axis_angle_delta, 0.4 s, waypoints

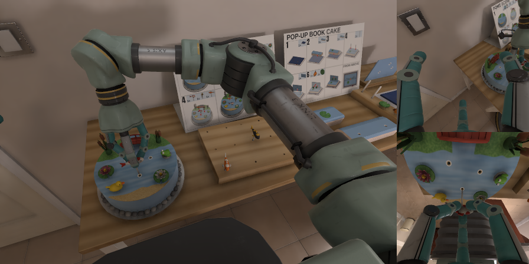R 425 34 158, -32 -1 -95, -43 -89 15, 15, tips 0 -13 146, 13 8 146, -16 9 147. L 464 295 309, 76 -46 -46, -36 -89 28, 142, tips 0 82 147, 71 -41 147, -71 -41 147. Base. Head -19 46. Camera 101 -23 551, 65 -22 -72, -32 -95 0

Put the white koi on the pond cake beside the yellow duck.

right position: 0.1 -0.1 -1.0; rotation: 0.12 0.86 0.50 1.6; gripper: 0.0; thumb: 0.0 0.3 -0.1; index: -0.4 0.0 -0.2; middle: 0.6 -0.3 -0.2
left position: 0.0 0.0 0.0
base: 0.0 0.0 0.0
